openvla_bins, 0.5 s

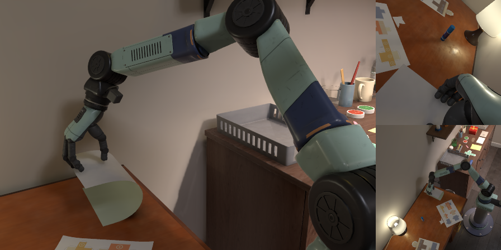R -242 91 944, 20 88 43, -86 36 -35, 47, tips 15 16 124, 21 78 125, 4 78 125, -13 79 122, -27 81 110. Camera 1278, -1 -94 -34

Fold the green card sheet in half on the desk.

142 131 137 117 120 150 188 128 118 128 128 138 128 128 138 128 128 137 128 128 134 127
